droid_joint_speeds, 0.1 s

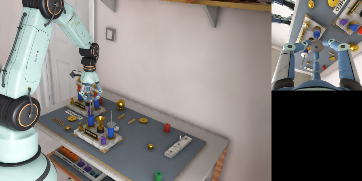R joints -13 12 116 -3 45 15, 398 93 212, 0 0 -100, 100 -1 0, 38, tips 0 -26 146, 24 13 146, -24 13 147. Torso joints 278. Base. Camera -351 -727 754, 74 53 -41, 60 -80 6

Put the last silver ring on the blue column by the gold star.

[0.01, 0.06, 0.03, 0.00, -0.08, -0.01, 0.84, 0.000, 0.000, 0.000, 0.000, 0.000, 0.000, 0.000, 0.000, 0.000, 0.000, 0.000, 0.000, 0.00]
